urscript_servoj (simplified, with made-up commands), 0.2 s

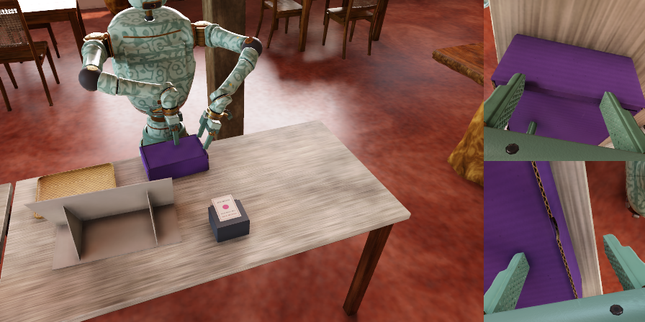R joints 101 13 -107 98 110 -86 20, 459 -11 90, 7 1 -100, -100 -1 -7, 80. L joints 106 32 -118 91 128 -53 -30, 530 97 94, 1 -43 -90, 100 2 0, 80. Torso joints 286. Base. Camera 1776 -197 1020, -72 28 -63, 35 94 1
right: servoj([1.7577, 0.2255, -1.8728, 1.7026, 1.9131, -1.4957, 0.3503])
right: rq_move(70)
left: servoj([1.8416, 0.5636, -2.0605, 1.5806, 2.2387, -0.9187, -0.5260])
left: rq_move(69)
set_torso([0.286])
set_base([0.000, 0.000, 0.0000])

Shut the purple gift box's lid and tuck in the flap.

right: servoj([1.7787, 0.2280, -1.8652, 1.7110, 1.9394, -1.5082, 0.3537])
left: servoj([1.8551, 0.5738, -2.0562, 1.5873, 2.2635, -0.9484, -0.5227])
